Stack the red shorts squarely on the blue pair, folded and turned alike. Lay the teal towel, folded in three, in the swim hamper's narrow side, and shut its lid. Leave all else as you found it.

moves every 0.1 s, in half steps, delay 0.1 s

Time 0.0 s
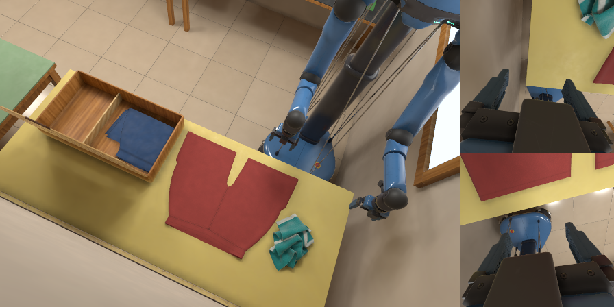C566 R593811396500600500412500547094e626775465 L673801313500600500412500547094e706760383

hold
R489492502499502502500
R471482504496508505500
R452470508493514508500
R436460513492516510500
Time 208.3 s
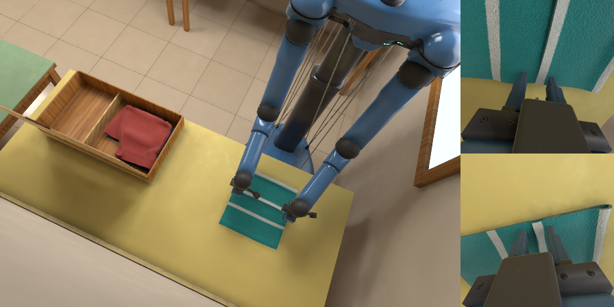C566 R545849349503600509541491591036e571773417 L604848320504600508542490590036e651766373

R483482460488500504500 L486482467488500504500
R483470460 L486470467492500504500
R486464469497500501500 L488464474
R492464480497500501500 L493464483
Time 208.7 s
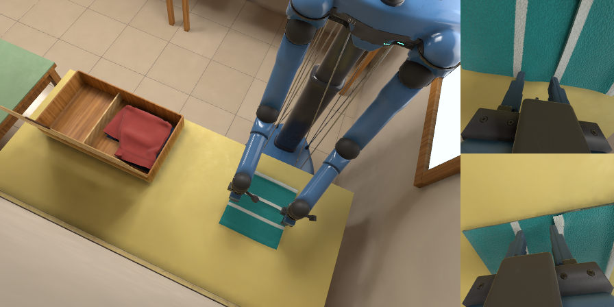C566 R541845340500600501542499591043e570771412 L600844312500600500542500591043e650765371

R496466488 L494464487
R497464490 L496466492
R498474495 L498476495
R499490497 L499490497
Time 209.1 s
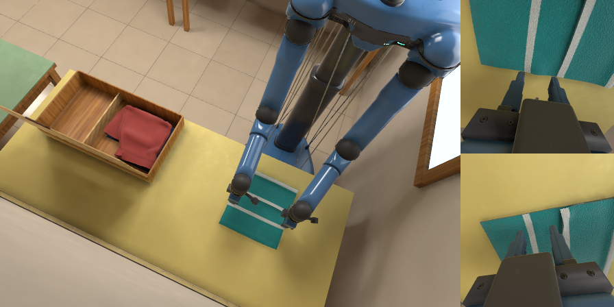C566 R540837336500600500542500591043e569770411 L599837309500600500542500591043e650764370

hold
R500500500
hold
B502499499
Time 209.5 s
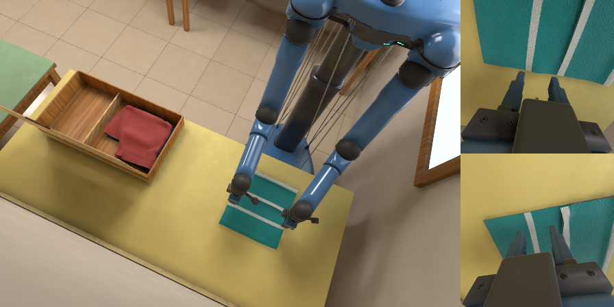C566 R540836336500600500542500591043e569769410 L599836309500600500542500591043e649764370

B508494498
B515488497
B521483496
B524481494
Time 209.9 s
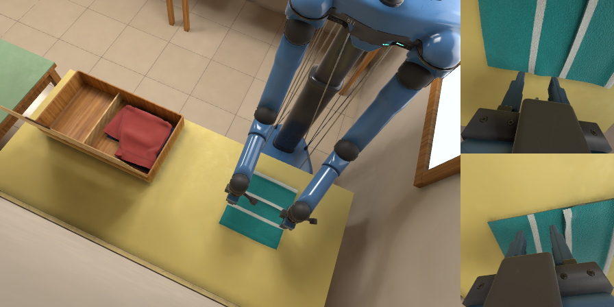C566 R536835335499600500542501591043e565769409 L595835308499600500543501590043e645764368

B525481494
B522482495
B518486496
B511491497
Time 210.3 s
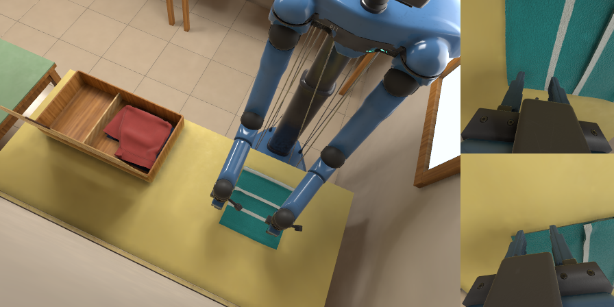C566 R520836329500600500544500590043e552769403 L579836301500600500544500590043e632764361

hold
hold
hold
hold
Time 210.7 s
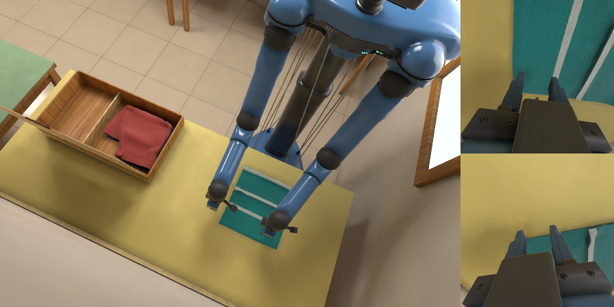C566 R517836329500600500544500590043e549769402 L576836300500600500545500589043e628763359

hold
hold
hold
hold
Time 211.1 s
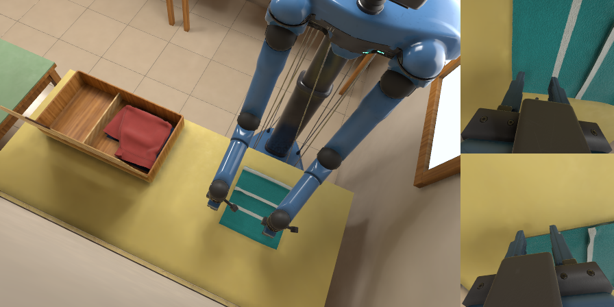C566 R518836329500600500544500590043e549769402 L576836300500600500545500589043e628764360

hold
hold
R500498500 L500498500
Re499516502 Le501518503
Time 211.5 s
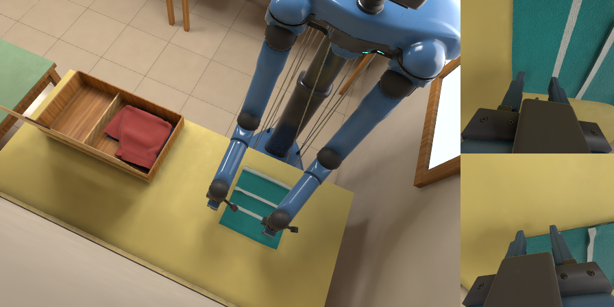C566 R518836329500600500544500590043e549769402 L576835300500600500545500589043e628764359

Re501528503 Le503530503
R500498500e501534503 Le503536503
Re500534500 Le501536503
Re500536500 Le501538503
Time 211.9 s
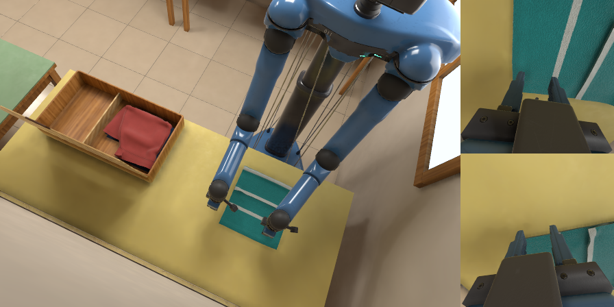C566 R517836329500600500544500590043e549774403 L576835300500600500545500589043e629769360

Re500532500 Le502534501
R500500500e499528497 Le500530500
Re499522497 L500500500e500524500
R500502500 Le500516500
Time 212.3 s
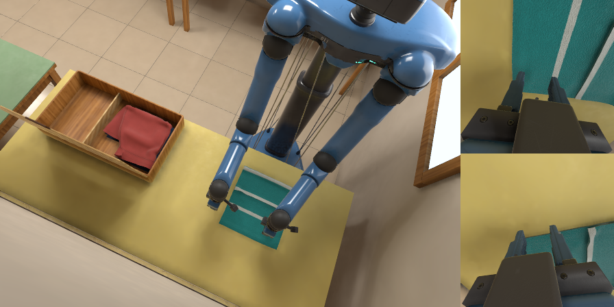C566 R518835329500600500544500590043e549782402 L576835300500600500545500589043e629777360

hold
hold
hold
hold
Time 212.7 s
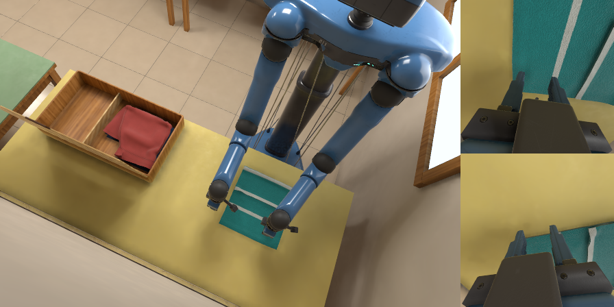C566 R517836329500600500544500590043e549784402 L576835300500600500545500589043e629779360

R512500490 L512502490
R524502475 L525502477
R533506461500498500500 L535506468500498500500
R537510456 L540512461
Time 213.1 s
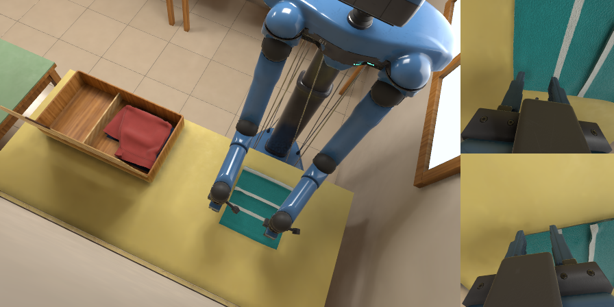C566 R520836326500600500544500590043e549783400 L579836298500600500545500589043e630779359

R535514457500498500500 L537516462500498500500
R529516462 L531518469500496500500
R520518469 L520520473
R511522474498498499500 L513524477
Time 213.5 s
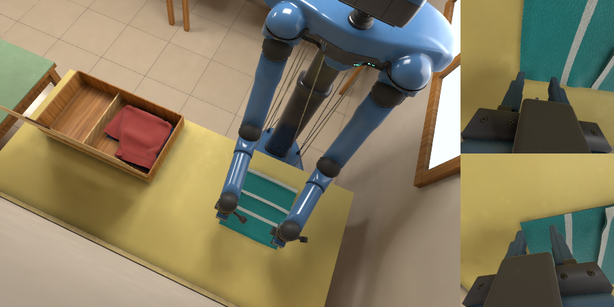C566 R527839316500600501543500590043e551778393 L586839290500600500543500590043e632777355

R503528480 L504528482500498500500
R499532485 L499530485
R498528489 L498528489
R496522492 L498522495498500499500
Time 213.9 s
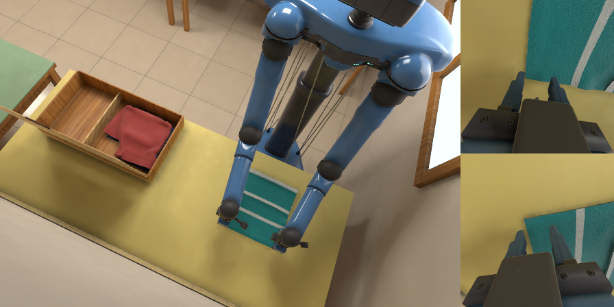C566 R529846312500600500542500591043e550773388 L588846285500600501542499591043e631773351

R499512497 L498512499
hold
L500498500
hold
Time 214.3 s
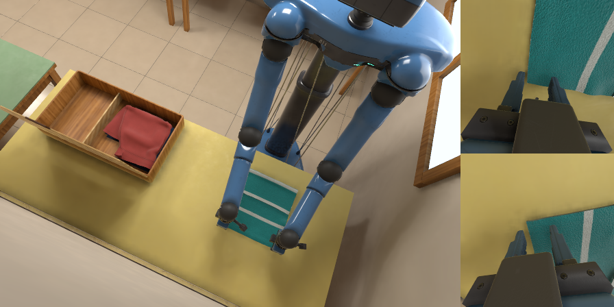C566 R528849311500600500542500591043e550771386 L587849284500600500542500591043e630772349

hold
R500506500 L500504500
R500512500 L500510500
R498516499 L500516500
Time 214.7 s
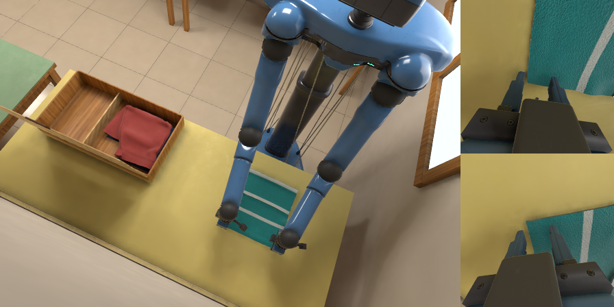C566 R528849311500600500542500591043e550771386 L587849284500600500542500591043e630772349

R500520500 L500520500
R500516500 L500516500
R500510500 L500510500
R500506500 L500506500
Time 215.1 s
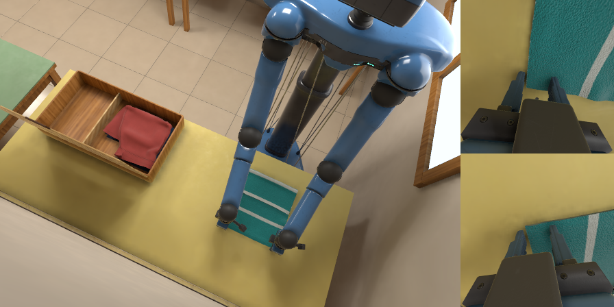C566 R528853311500600500542500591043e549769384 L587853284500600500542500591043e630770348

hold
hold
R500506500500500500494 L500504500500500500490
L500504500500500500490
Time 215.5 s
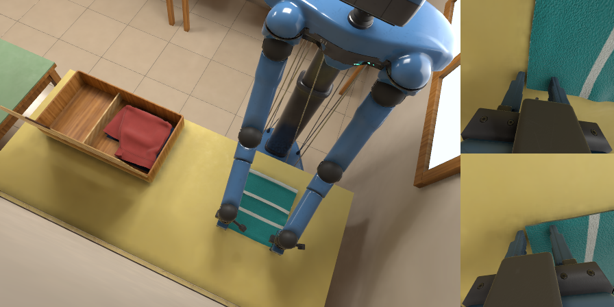C566 R528853311500600500542500591043e549769383 L587853284500600500542500591043e629769347

R500504500 L500504500500500500490
hold
R500506500500500500490 L500504500500500500497
R501504503500500500490
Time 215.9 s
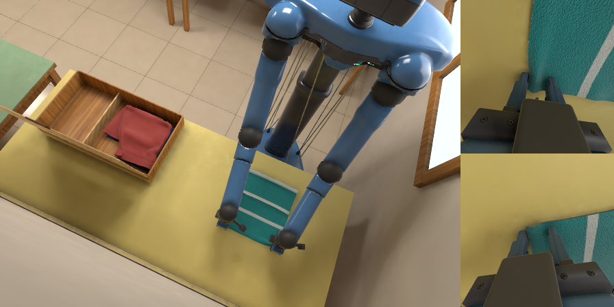C566 R528853311500600500542500591037e549769383 L587853284500600500542500591033e629769347

R501504504500500500497 L501504503500500500490
R502506505 L502504505
R504504508500500500490 L502504507500500500490
R503504510500500500490 L504504508
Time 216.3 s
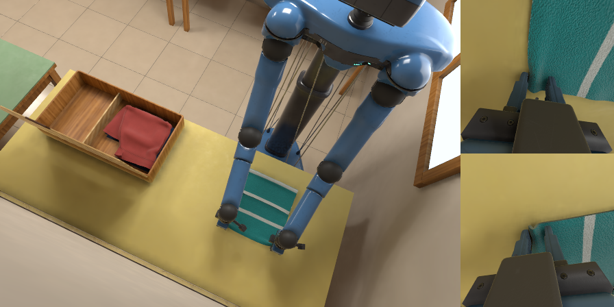C566 R528853311500600500542500591026e549770384 L588853285500600500542500591033e630770348

R504504508500500500490 L504504508
R504506508 L502504505500500500490
R502506507500500500497 L502504505500500500490
R502504507 L502504505500500500492
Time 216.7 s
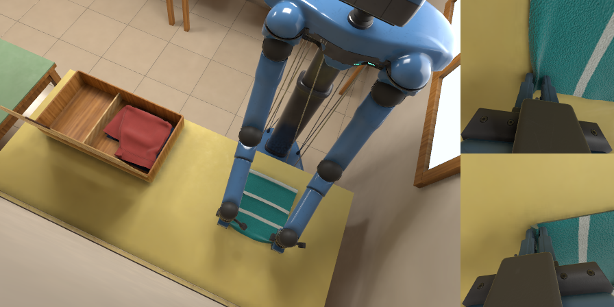C566 R529853312500600500542500591010e550772386 L588853286500600500542500591016e630772349

R504506508 L502504505500500500493
R504506508 L504504508
R503504510 L504504508
R505504510 L504504508
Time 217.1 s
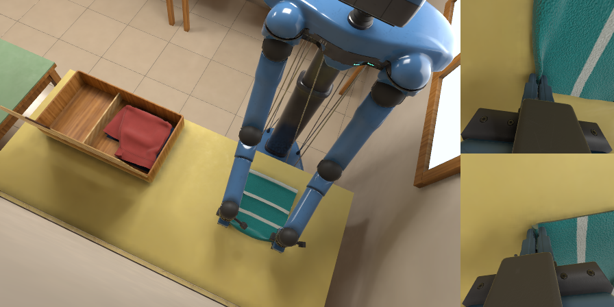C566 R529853313500600499542500591007e551774388 L588853287500600500542500591006e631774351

R504506508
R502506505 L502504505
hold
hold
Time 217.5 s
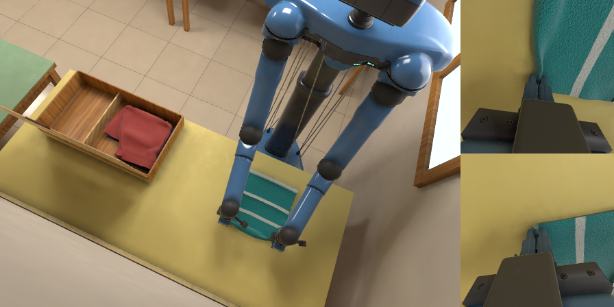C566 R530853314500600499542501591007e551775389 L589853288500600500542500591006e632775352

hold
hold
R502496507 L502496505
R503486510 L504486508
R503478514499500502500 L504476512497500501490
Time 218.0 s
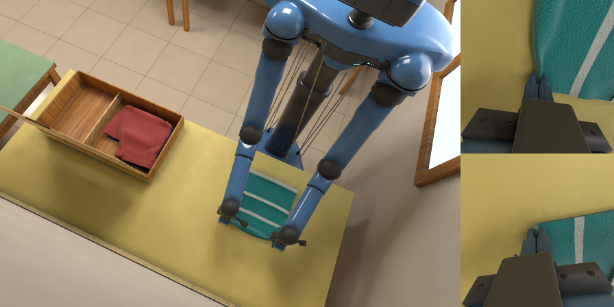C566 R530852315500600500542500591007e551775390 L589852288500600500542500591006e632775353

R506470519497500503500 L507470517
R511470523495500502500 L511472523495500502500
R512474526495500502500 L512474526493500502500
R512476526495500502500 L511474528495500502500
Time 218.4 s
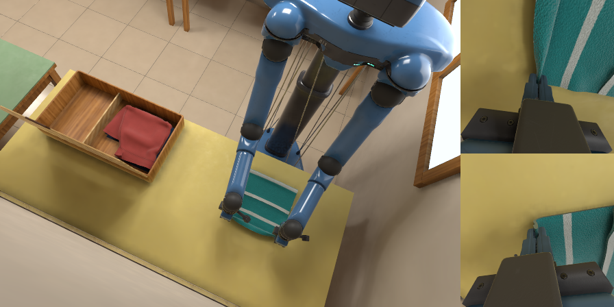C566 R532846319498600497542504591006e554781397 L591846292498600497542504591005e636781359

R510474525495500502500 L510474525495500502500
R510474525495500502500 L511476523495500502500
R510476525493500502500 L511476523493500502500
R510476525493500502500 L510476525493500502500
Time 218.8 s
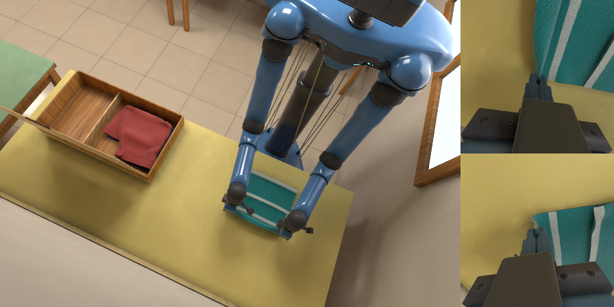C566 R534840325496600492542509590006e557787405 L593840298496600492542508591004e641787367

R510474525494500504500 L512474526494500504500
R512474526494500504500 L512474526494500504500
R513476524495500502500 L511474523493500502500
R511476523495500502500 L511474523493500502500
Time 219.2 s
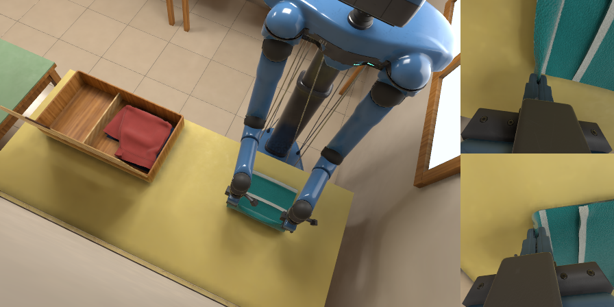C566 R537835330494599487541514590006e559791413 L596835303494599487541514590004e645791374

R511474523495500502500 L511476523495500502500
R511472523495500502500 L511474523495500502500
R511474523495500502500 L510474525495500502500
R510474525495500502500 L510474525495500502500
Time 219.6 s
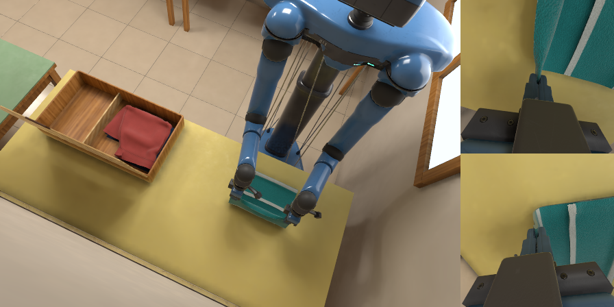C566 R539829335492598482541519589006e561793420 L598829308492598483541519589004e649793379

R510474525495500502500 L511474523495500502500
R512474526495500502500 L512474526495500502500
R512476526495500502500 L512474526495500502500
R512486526495500502500 L512486526495500502500
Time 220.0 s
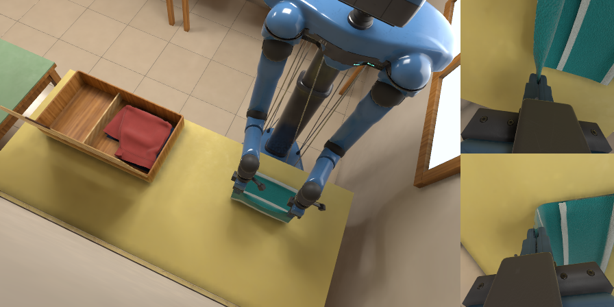C566 R542823341490597478541524588006e563795426 L601823314490597479541523588004e652795384

R512498526 L510500525
R510514525 L510516525
R510528525 L510526525
R510530525 L510530525
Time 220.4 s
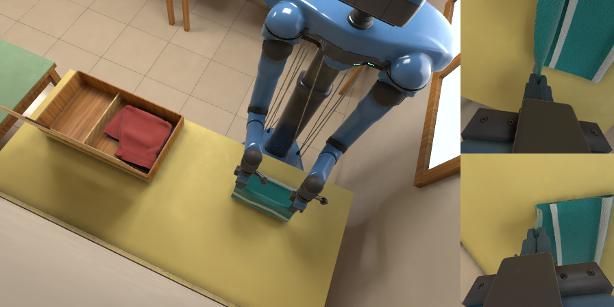C566 R544824347489597477540526588006e565797432 L603824320489597477540525588004e656797390

R510528525 L510528525
R513528524 L513528524
R513526524 L513526524
R510526525 L510526525
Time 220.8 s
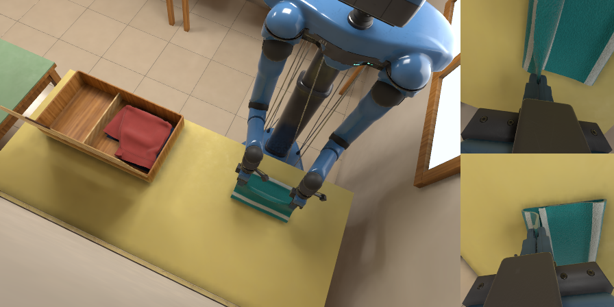C566 R547831352489597477540526588006e566798440 L606831325489597477540525588004e661798396

R510526525 L510526525
R512526526 L510524525
R511524528 L511524528
R511524528 L513524528
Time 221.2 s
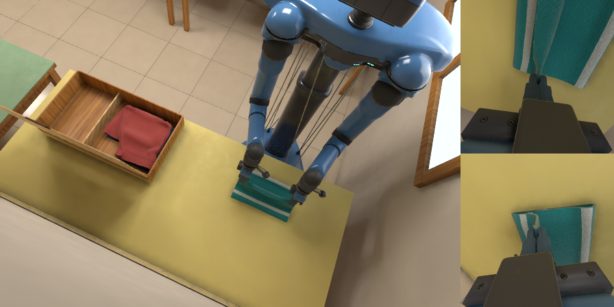C566 R550837358489597477541526588006e568798447 L608836331489597477540525588004e665798402

R512524526 L514524526
R511524528 L512524526
R513522528 L511522528
R513520528 L513522528
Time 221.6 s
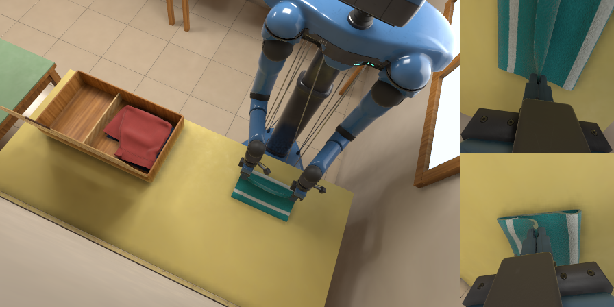C566 R552841363489597477540526588006e569798455 L611841336489597477540525588004e670798407

R511520528 L513520528
R509516522 L509514522
R507510515 L505510515
R504504508 L504506508
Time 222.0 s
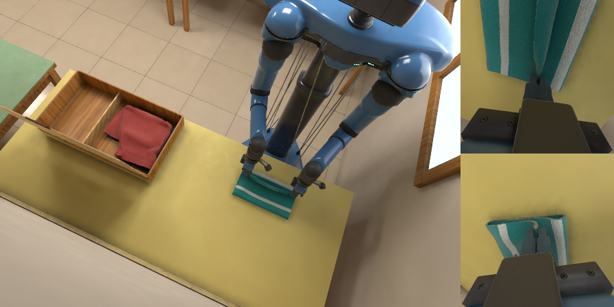C566 R555846369489597477540526588006e569797461 L614846342489597477540525588004e675797412

hold
hold
R500500500
R500500500
R500500500500500500503 L502500501498500499510
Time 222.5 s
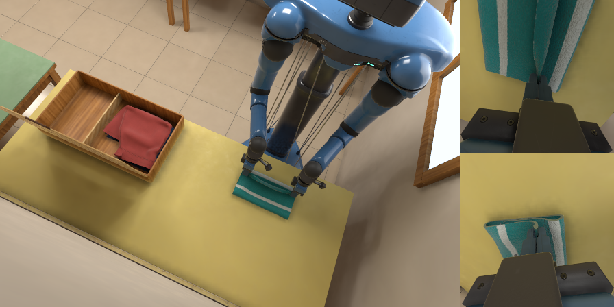C566 R555846370489597477540526588006e569797463 L614846343489597477540525588004e676797413

R501500503 L501500503498500499505
R502500505500500500512 L501500504499500502513
R502500505 L502500505
R502502505500500500505 L502502505500500500511
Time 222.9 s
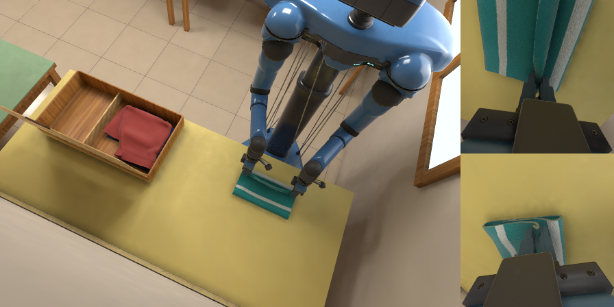C566 R555846370489597477540526588018e569797463 L614846343489597477540526588012e677797413

R504502508503500499500 L504502508503500499500
R506502513505500498503 L506502513505500498517
R510504520508500496500 L510502520508500496500
R513504528508500496500 L513504528508500496510
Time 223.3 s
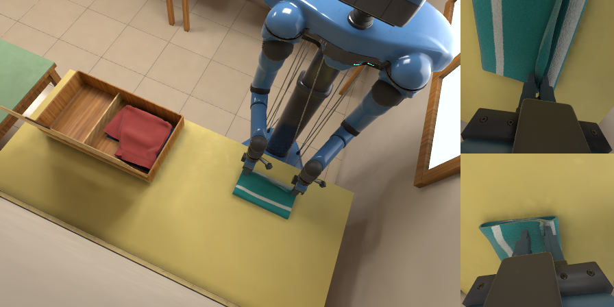C566 R556847372490597479541524588026e569797464 L615847345490597479541524588017e677797414

R514502533508500496500 L514504533508500496500
R514500533508500496504 L514500533508500496500
R514500531508500496500 L514498531508500495500
R513494528508500496506 L513494528508500496508
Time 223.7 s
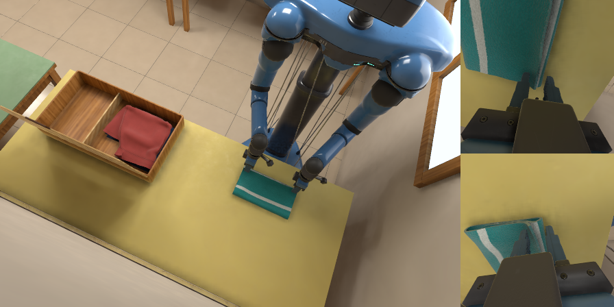C566 R559847379493599484541517589030e569796467 L618847352493598484541517590027e680796416

R510486525 L510486525
R507478515500500500507 L507478515500500500507
R502472505 L502472505500500500500
R498468495500500500507 L498468495500500500507
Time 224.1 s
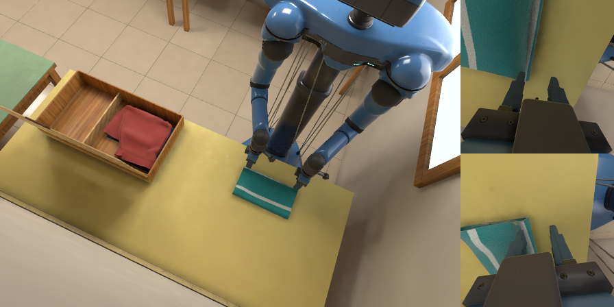C566 R562845384494599487541514590043e569795471 L620845357494599487541514590042e683795418

R495468492 L496468492
R496476492 L496476492
hold
R500498500 L500498500
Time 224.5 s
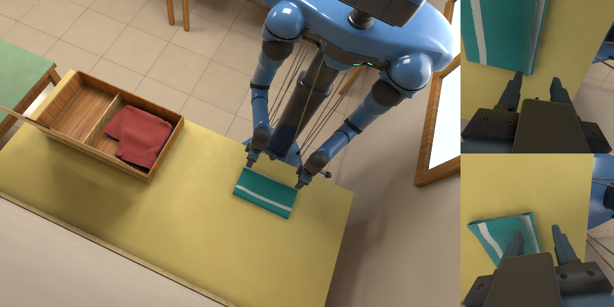C566 R561838383494599487542514590050e569796468 L620838356494599487541514590049e681796416

hold
hold
R501498498502490501500 L498498499502492501500
R499498497501482503503 L499498497501482503503
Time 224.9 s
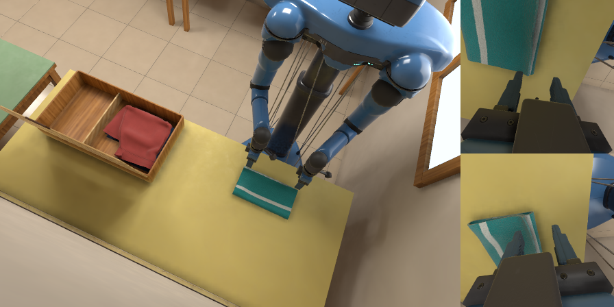C566 R561838383494599487541514590050e569796468 L620838356494599487541514590049e681796416

R499498497501474503500 L499498496501472503500
R499498497503466503500 L499498497503466503504
R499498496502464505500 L497498497502464505500
R499500496502464505500 L497500497502464505505
